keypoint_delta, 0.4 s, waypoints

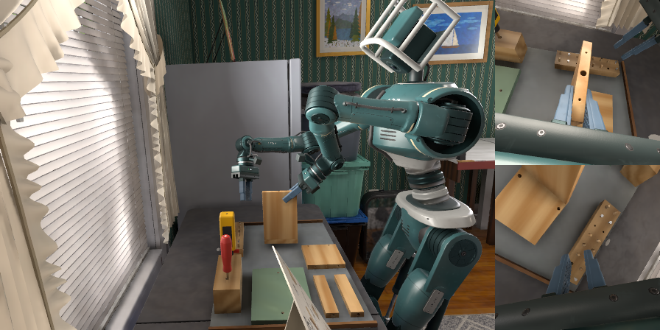R -25 440 1304, -2 93 -37, -67 -29 -68, 22. L 119 409 1193, -76 65 7, 9 0 100, 15. Base. Camera 1351, -1 23 97, 100 4 0

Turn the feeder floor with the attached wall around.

R474539521492493472468501515 L501501500497499485499499514 B500500500
